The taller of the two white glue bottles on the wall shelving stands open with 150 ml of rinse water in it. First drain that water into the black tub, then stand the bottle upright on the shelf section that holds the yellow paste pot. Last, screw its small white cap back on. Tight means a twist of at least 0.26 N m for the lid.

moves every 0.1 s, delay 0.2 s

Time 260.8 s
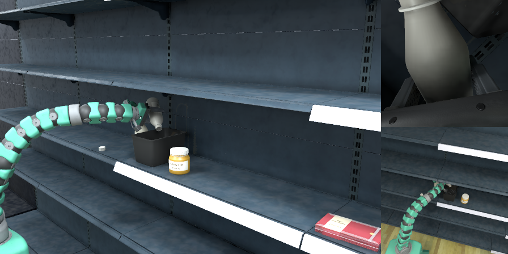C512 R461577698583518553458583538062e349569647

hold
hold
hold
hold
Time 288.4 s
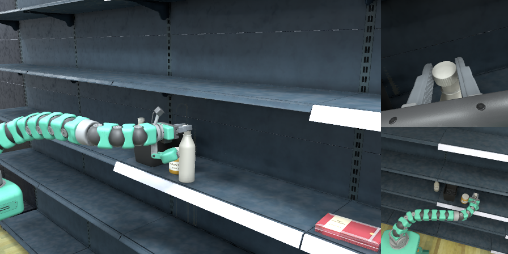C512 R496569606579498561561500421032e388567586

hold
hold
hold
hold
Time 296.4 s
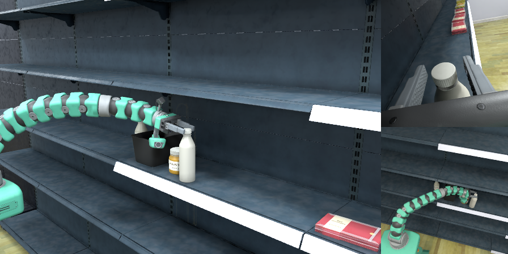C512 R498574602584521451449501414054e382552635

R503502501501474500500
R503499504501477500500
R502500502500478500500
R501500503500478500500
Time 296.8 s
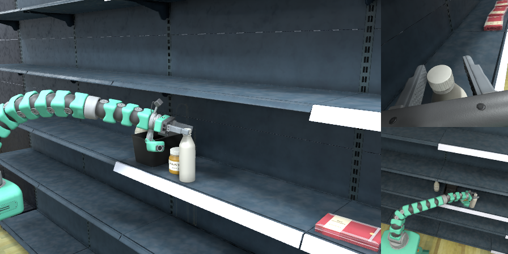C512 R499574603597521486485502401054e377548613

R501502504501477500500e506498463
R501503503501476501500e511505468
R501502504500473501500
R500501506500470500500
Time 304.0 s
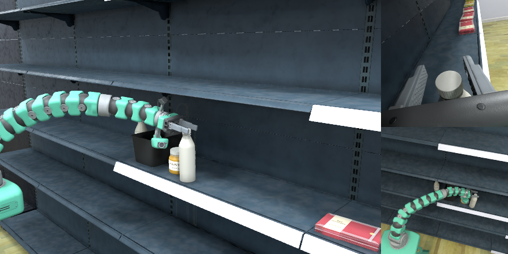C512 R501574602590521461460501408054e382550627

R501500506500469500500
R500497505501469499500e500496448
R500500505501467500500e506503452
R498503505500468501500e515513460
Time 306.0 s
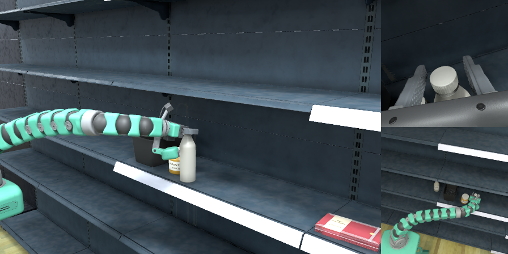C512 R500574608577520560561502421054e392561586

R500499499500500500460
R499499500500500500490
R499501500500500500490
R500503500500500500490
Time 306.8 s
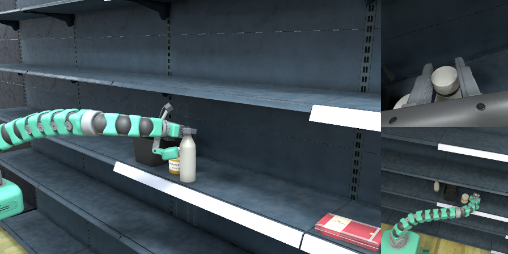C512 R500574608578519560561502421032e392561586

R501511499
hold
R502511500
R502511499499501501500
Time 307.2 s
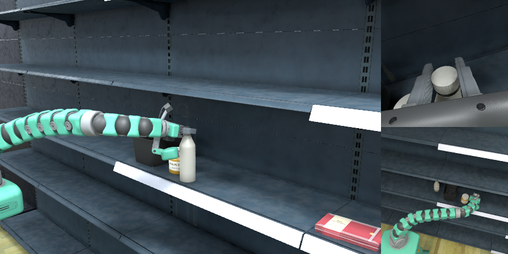C512 R500574608578519560561502421032e392561586

R503510498499504501500
R503510496499508502500
R503510495499514501500
R504510494499519501500
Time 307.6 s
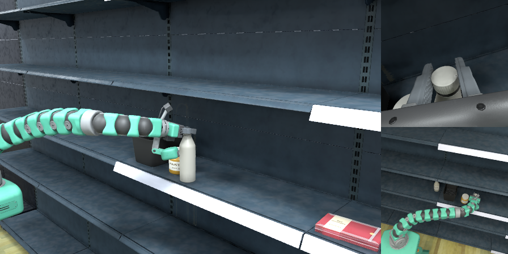C512 R500574608580520557558502419032e390558588

R503511495499521502500
R503511494500521502500
R502511495500520501500
R502510494500521502500
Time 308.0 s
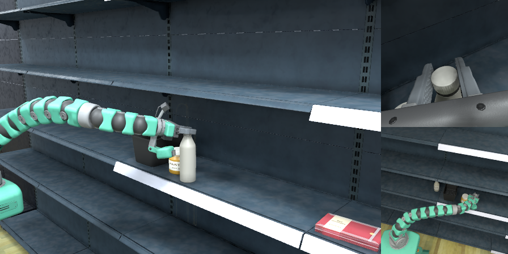C512 R501574606591520536536502407032e383549595

R502510494500521502500
R501510495500522501500
R501510495500522501500
R500509495500521501500
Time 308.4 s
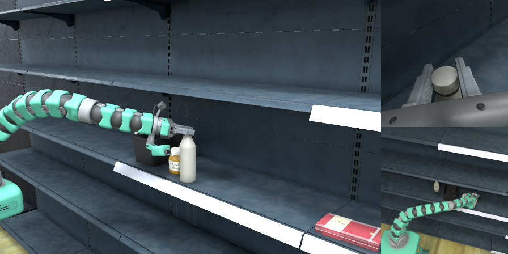C512 R501575605598520509509503400032e380548606

R500509495500521501500
R500509495501522501500
R500508495501523501500
R500508496501522501500
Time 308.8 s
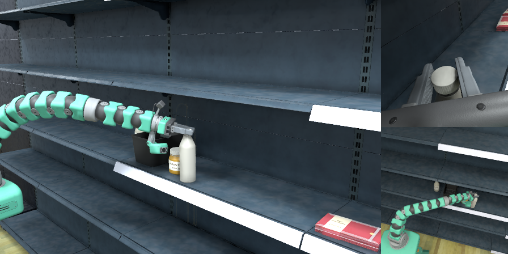C512 R501576603596521481480502402032e380552623

R500509497501521500500
R499509497501521500500
R499510498501522500500
R500511499502518501500
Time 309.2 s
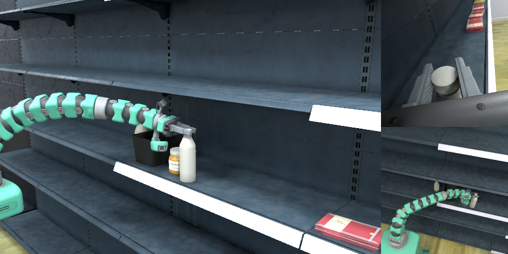C512 R501576601586521453452502413032e387554637

R500511501502510501500
hold
hold
R502512501
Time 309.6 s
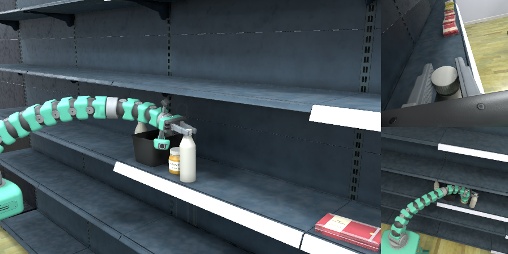C512 R500575600574521436435501424032e392557644

hold
hold
hold
R502500501501500501522
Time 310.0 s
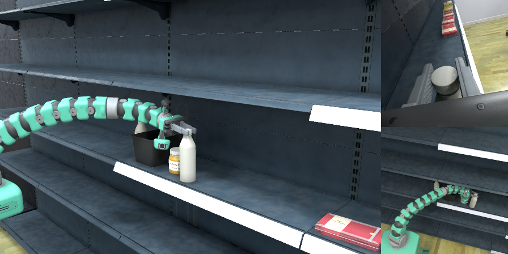C512 R500575600574521436435501424032e392557644

R502499501501499501500
R502498500501495500500
R500496500501490500500
R502495499501482500500
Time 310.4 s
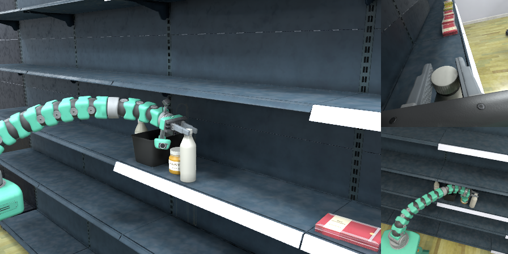C512 R501575600575522437436500424054e392556643

R502496501500474500500
R501500502500470500500
R501501504500469500500
R501501505500469500500
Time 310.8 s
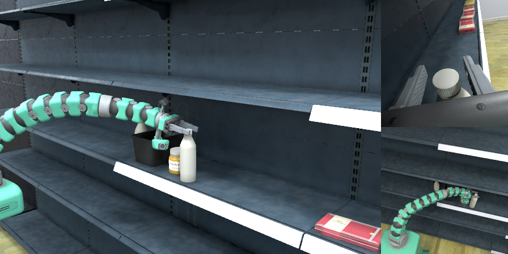C512 R502575601590521461460501408054e383550627

R501501504500470500500
R500499505500470500500
R499498504500470500500
R498500504501470500500
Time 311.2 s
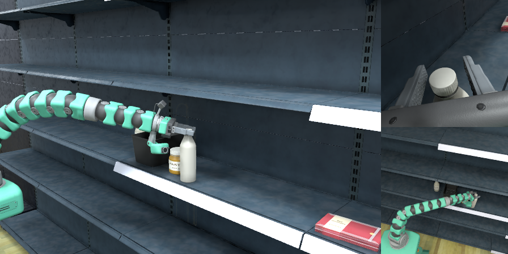C512 R503575604598520502502501400054e380548606

R498502504501470501500
R497502505500474500500
R496500504500479500500
R498499502500486500500
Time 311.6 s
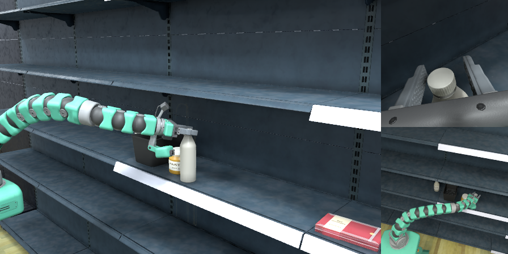C512 R502574606589520540541502409054e386552591

R498500501500492500500e511520495
R499499500500496499500
hold
hold
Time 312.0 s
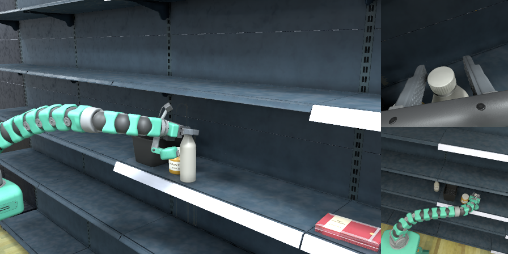C512 R501574607581521555556502417054e390559588

hold
hold
hold
R498498501500499499500
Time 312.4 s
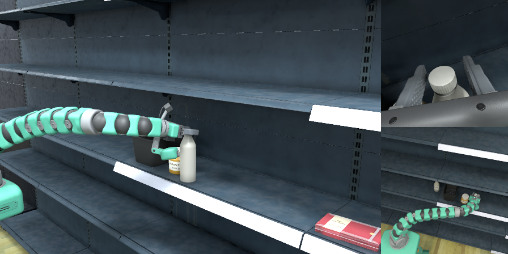C512 R501574607581520556557502418054e391560588

R497498502499499499500
R498498502
hold
hold
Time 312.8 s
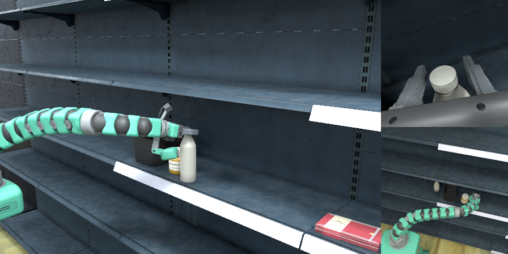C512 R500574608580520556557500418054e390559589

hold
hold
hold
R500498500500500500460
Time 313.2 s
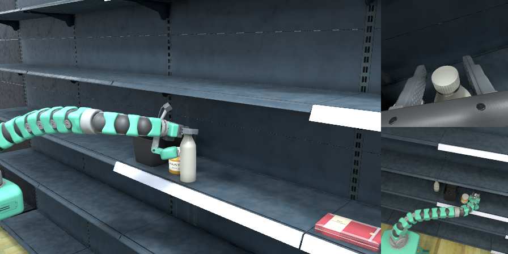C512 R500574608580520556557500418054e390559589

R500498500500500500460
R499499499500500500460
R499499499500500500460
R500500500500500500490
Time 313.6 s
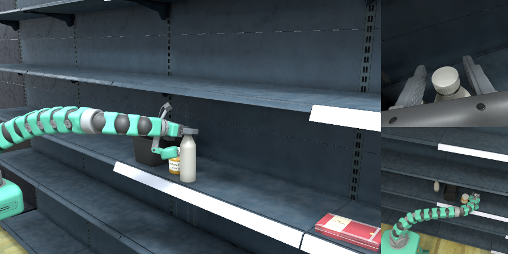C512 R500574608580520556557500418033e390559589

R500502500500500500490
R499505500500500500490
R500508500
R501511500
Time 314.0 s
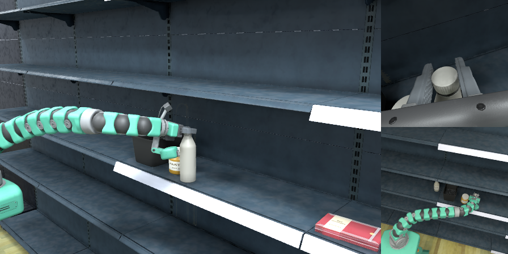C512 R500574608580520556557500418033e390560589

R501514500
R501516501
R502518501
hold
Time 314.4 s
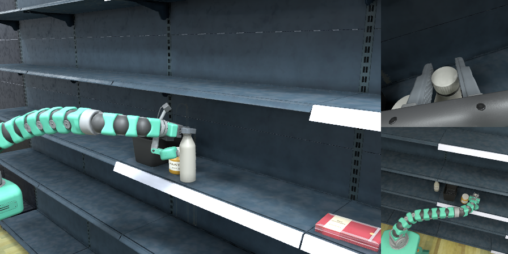C512 R499574608581518556557500418033e390560589

R504519500499500503500
R504519500499501503500
R504519499499504503500
R504519499499507503500
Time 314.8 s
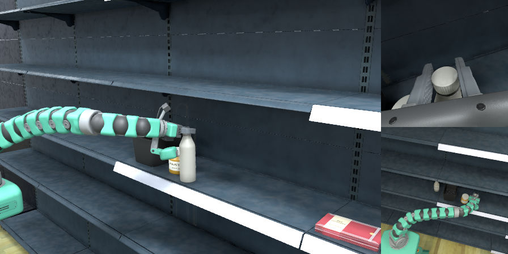C512 R500574608581518556557500418033e390560589

R504518497498513503500
R504518495499519502500
R504518495499523502500
R504518495498522503500
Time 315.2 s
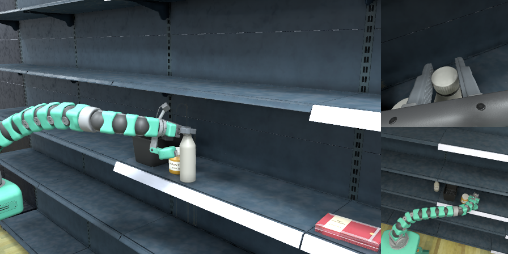C512 R500574607588519544545500411033e385553593

R503518497499516503500
R503519497500510503500
R503518498500508503500
R503518498500507503500
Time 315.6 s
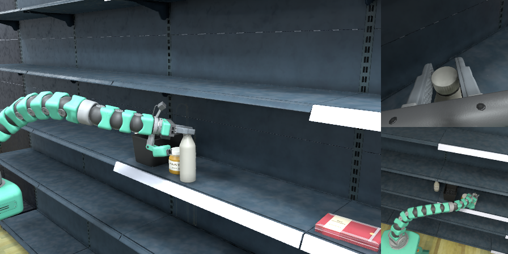C512 R501574606596520521521501402033e381549601

R503518499499507503500
R503518498500509502500
R503517497500513502500
R502517497500517502500
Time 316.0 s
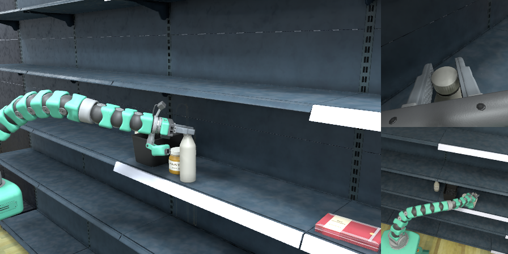C512 R501575606597520512512501401033e380549605

R502517498500515502500
R503516500501511503500
R504516499501508503500
R504516500500507502500
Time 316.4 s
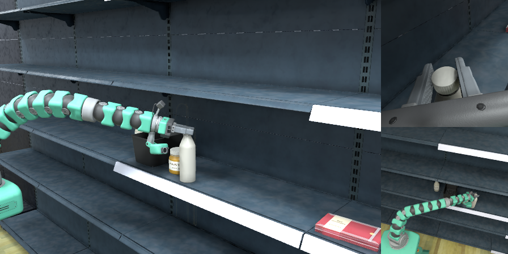C512 R501575604598521493493501400033e380549614

R504516499501507502500
R503516498501508502500
R502516498501512502500
R502516498501517502500
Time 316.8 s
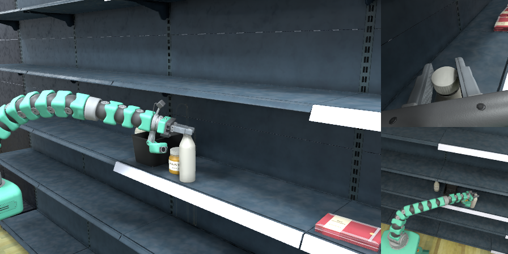C512 R501575604596521484483501401033e380550619

R501516498501520502500
R501517499502518502500
R502517500502512502500
hold
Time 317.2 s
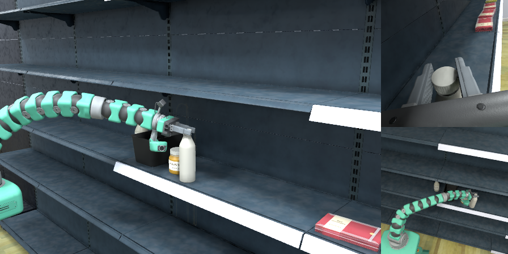C512 R501576602590521462461501408033e384551631

hold
hold
hold
hold
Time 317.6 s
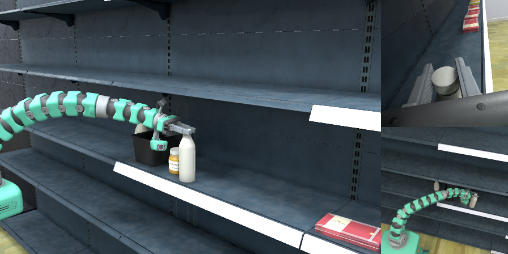C512 R501575602587522456455501411033e385552633

R503519501
R503520501
R503521500
R503523500
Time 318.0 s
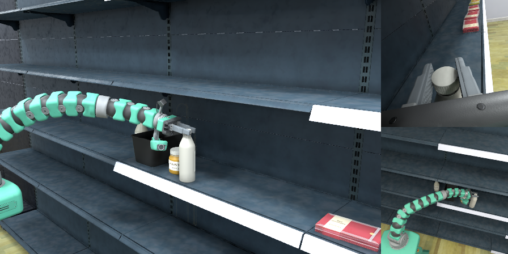C512 R501575602587521456455501411033e385552634

hold
hold
hold
hold
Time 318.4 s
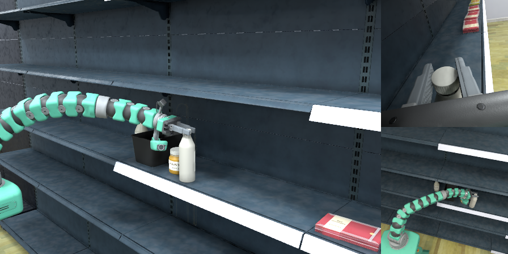C512 R501575602587521456455501411033e385552634

hold
R504522500501501502500
R504522499501503502500
R503522499502505502500
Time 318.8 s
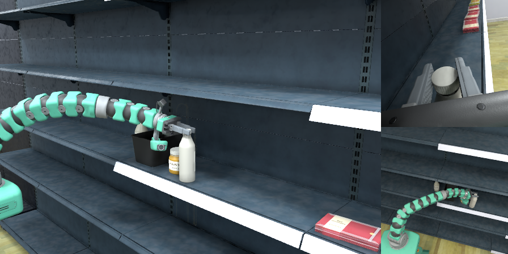C512 R501575602587521456454501411033e385552634

R503522499502507502500
R503522500501506502500
R504522500501505502500
R504522500
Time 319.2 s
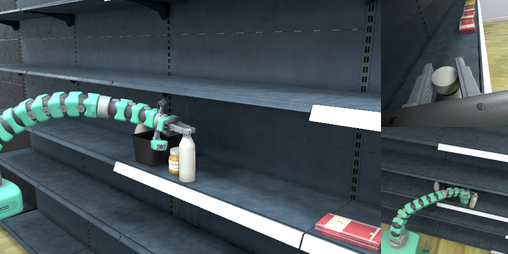C512 R500575601584521450449501414033e387553637

R504522500502503502500
R504522501502503502500
R504522501502503503500
R504522501502503502500
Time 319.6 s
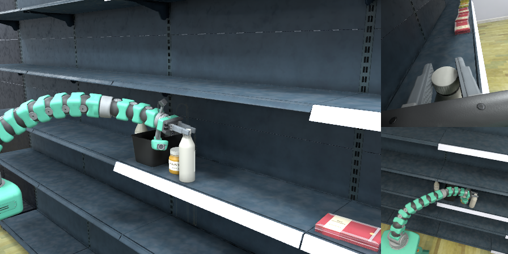C512 R500575601582521447445501416033e388553638

R504522501502503502500
R504522501502503502500
R504522501502503502500
R504523501502503503500
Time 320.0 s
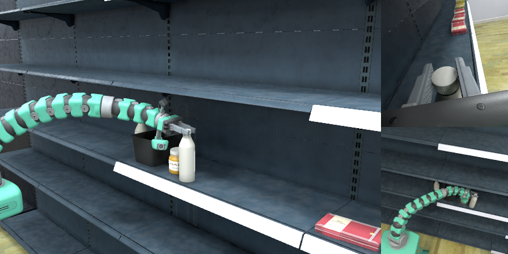C512 R500575601580521444443501418033e389554640

R504523501502504502500
R504523501502505502500
R504523501502506503500
R504524501
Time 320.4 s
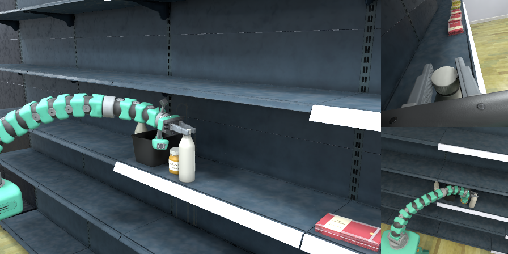C512 R500575601578521440439501421033e391555642

R504524501502502502500
hold
hold
R504502501500500500500
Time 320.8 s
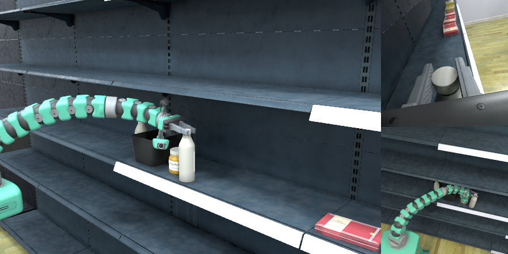C512 R500575600575521437436501423033e392556644

hold
R503502500
hold
hold
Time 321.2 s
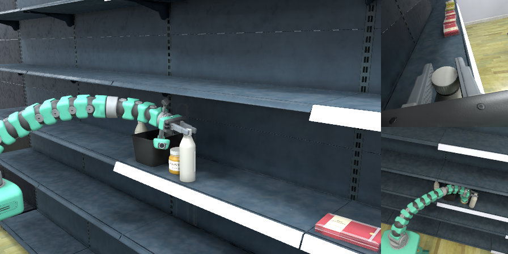C512 R500575601575521437436500423033e392556644

hold
hold
hold
R500504500
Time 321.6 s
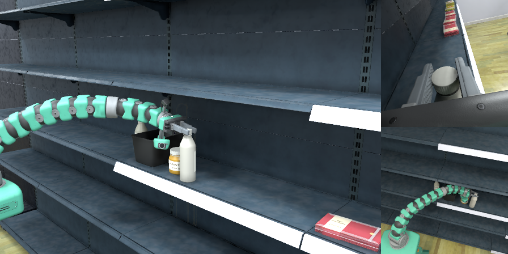C512 R500575601575521437436500423033e392556644

R500506500
R501509499
R501512499
R502514499
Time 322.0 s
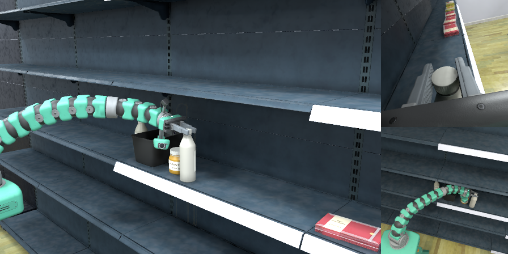C512 R500575601575520437436501423033e391556644

R502515499
R502516499
R503517499
hold
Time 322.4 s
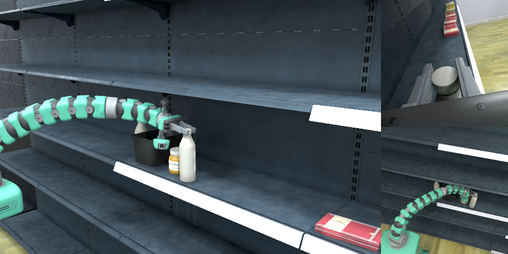C512 R500575601575520437436501423033e391556644

hold
hold
hold
R503518498501501502500
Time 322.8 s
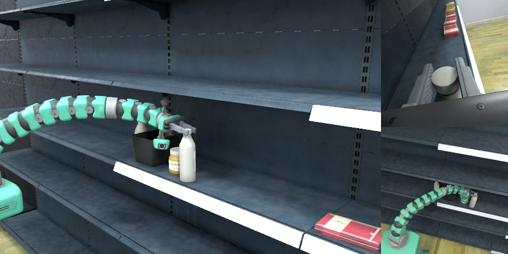C512 R500575601575520437436501423033e392556644

R503519498
hold
R503519499
hold
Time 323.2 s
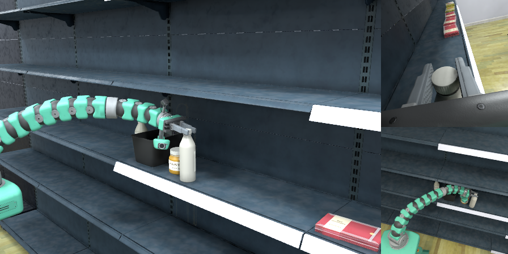C512 R500575601575520437436501423033e392557644

hold
R503520499501501501500
R503520498501503501500
R503521498501504502500
